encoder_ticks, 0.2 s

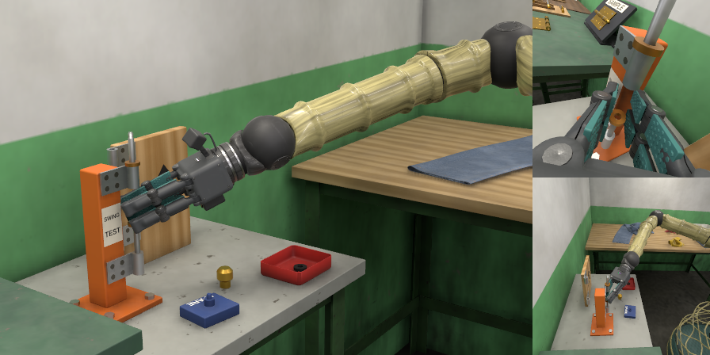R joints 101 35 73 106 51 13 47, 815 122 152, 46 80 -38, 87 -50 0, 20. Torso joints 485. Camera -119 894 555, 63 -72 -28, -76 -65 -1
3196,2443,2873,3259,2633,2194,2583,20,485

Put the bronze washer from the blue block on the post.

3190,2444,2876,3260,2628,2196,2583,0,485
